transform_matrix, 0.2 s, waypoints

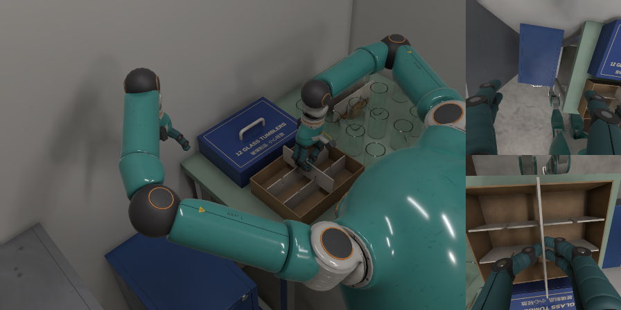R 378 -95 899, 0 10 -100, 8 99 10, 0, tips 0 -8 145, 12 6 147, -12 7 146. L 540 254 1075, 0 0 -100, 0 -100 0, 126, tips 0 75 145, 12 -74 147, -12 -74 147. Base. Camera -235 689 1968, 53 -45 -72, -70 -70 -8
right matrix: -0.997 0.081 -0.002 0.378 0.081 0.992 0.100 -0.095 0.010 0.099 -0.995 0.899; gripper: 0.000; thumb: 0.000 -0.008 0.145; index: 0.012 0.006 0.147; middle: -0.012 0.007 0.146
left matrix: 1.000 0.000 -0.001 0.540 0.000 -1.000 -0.001 0.254 -0.001 0.001 -1.000 1.075; gripper: 0.126; thumb: 0.000 0.075 0.145; index: 0.012 -0.074 0.147; middle: -0.012 -0.074 0.147
base: 0.000 0.000 0.000

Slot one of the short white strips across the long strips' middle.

right matrix: -0.997 0.082 -0.002 0.378 0.081 0.992 0.099 -0.095 0.010 0.098 -0.995 0.894; thumb: 0.000 0.005 0.138; index: 0.012 -0.004 0.142; middle: -0.012 -0.003 0.142
